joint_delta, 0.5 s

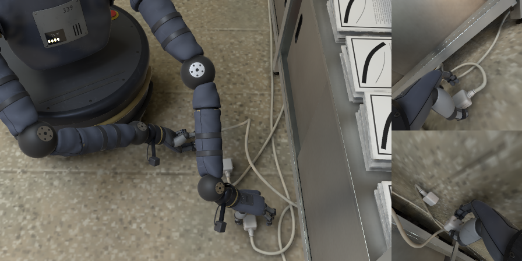R joints 58 -7 -121 74 165 15 89, 380 287 71, 19 98 7, -1 8 -100, 24, tips 16 27 124, 23 67 125, 7 66 125, -10 43 56, -22 41 51. L joints 66 12 -108 34 -137 65 -68, 693 293 32, 8 14 -99, -48 -86 -16, 70, tips 15 -4 125, 24 -89 126, 7 -89 125, -10 -40 66, -22 -39 59. Torso joints 8. Camera 1080 -137 1273, -50 29 -82, 48 88 2

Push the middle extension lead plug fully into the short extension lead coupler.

R498502502500494499498485t497535485i498480493m499484493r500500500l501499501 L567640488852488669626501t499500500i500500500m500500500r500500499l500500500
